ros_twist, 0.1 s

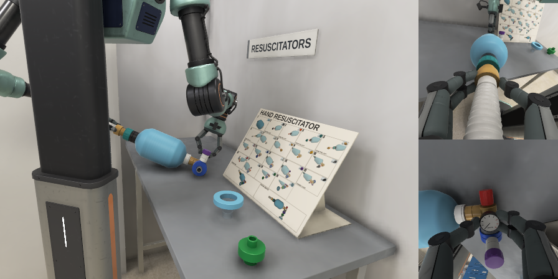R 321 -244 73, -22 27 -94, 11 -95 -30, 23, tips 0 -20 143, 12 20 146, -12 20 146. L 243 118 152, 14 -87 -48, -94 -27 20, 31, tips 0 24 144, 12 -25 146, -12 -24 145. Base. Camera -660 -511 396, 94 24 -25, 26 -96 4

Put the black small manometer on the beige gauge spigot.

right_twist: {linear: {x: -0.007, y: 0.010, z: -0.023}, angular: {x: 0.00, y: 0.00, z: 0.00}}
right_gripper: {position: 0.009}
right_thumb: {thumb_x: 0.000, thumb_y: 0.000, thumb_z: 0.000}
right_index: {index_x: 0.000, index_y: 0.000, index_z: 0.000}
right_middle: {middle_x: 0.000, middle_y: 0.000, middle_z: 0.000}
left_twist: {linear: {x: 0.000, y: 0.000, z: 0.000}, angular: {x: 0.00, y: 0.00, z: 0.00}}
left_gripper: {position: 0.017}
left_thumb: {thumb_x: 0.000, thumb_y: 0.000, thumb_z: 0.000}
left_index: {index_x: 0.000, index_y: 0.000, index_z: 0.000}
left_middle: {middle_x: 0.000, middle_y: 0.000, middle_z: 0.000}
cmd_vel: {linear: {x: 0.000, y: 0.000}, angular: {z: 0.00}}
